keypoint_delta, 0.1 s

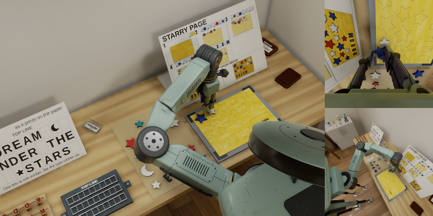R 105 1231 934, -1 100 0, 48 0 -88, 30. Base. Camera 2147, -4 80 60, 100 5 0

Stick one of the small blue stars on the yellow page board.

R547502518504501496499501506
